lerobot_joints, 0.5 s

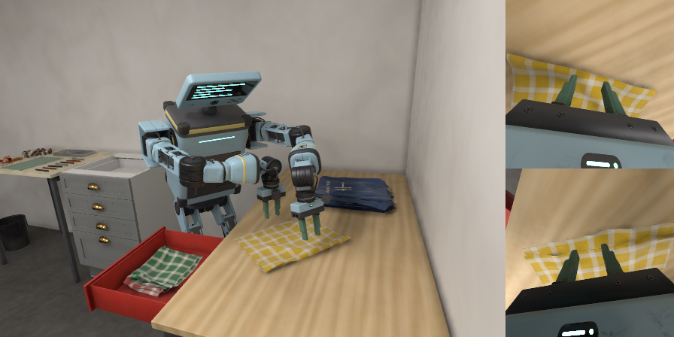R joints 104 -4 -93 83 81 -86 87, 424 105 889, 1 0 -100, -1 100 0, 42. L joints 114 11 -108 56 92 -68 -133, 668 109 903, 21 0 -98, 2 -100 0, 46. Torso joints 441. Base. Camera 1435 -535 1448, -84 46 -29, 50 87 -5
{"right_j1.pos": 103.6, "right_j2.pos": -4.1, "right_j3.pos": -93.5, "right_j4.pos": 82.6, "right_j5.pos": 81.1, "right_j6.pos": -86.3, "right_j7.pos": 86.6, "right_grip.pos": 38, "left_j1.pos": 113.8, "left_j2.pos": 11.5, "left_j3.pos": -107.7, "left_j4.pos": 55.7, "left_j5.pos": 92.0, "left_j6.pos": -67.8, "left_j7.pos": -133.2, "left_grip.pos": 42, "t1.pos": 440.8, "forward.pos": 0.0, "left.pos": 0.0, "turn_left.pos": 0.0}

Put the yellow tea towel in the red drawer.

{"right_j1.pos": 100.8, "right_j2.pos": -4.7, "right_j3.pos": -95.2, "right_j4.pos": 80.7, "right_j5.pos": 78.6, "right_j6.pos": -84.0, "right_j7.pos": 85.8, "right_grip.pos": 38, "left_j1.pos": 109.8, "left_j2.pos": 8.7, "left_j3.pos": -107.4, "left_j4.pos": 50.5, "left_j5.pos": 90.8, "left_j6.pos": -65.8, "left_j7.pos": -135.4, "left_grip.pos": 42, "t1.pos": 440.8, "forward.pos": 0.0, "left.pos": -0.1, "turn_left.pos": 0.0}
